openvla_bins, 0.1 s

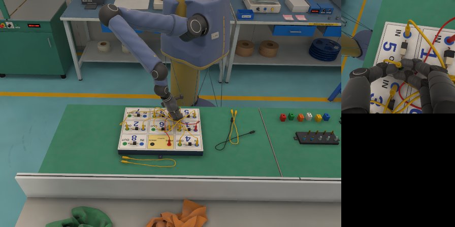R 48 7 1650, 37 51 77, 16 78 -60, 0, tips 0 -11 160, 15 14 163, -15 -1 157. Base. Camera 1194, 2 -73 -68

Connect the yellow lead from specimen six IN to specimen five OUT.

129 129 129 128 128 128 0 128 128 128 128 128 128 128 128 128 128 128 128
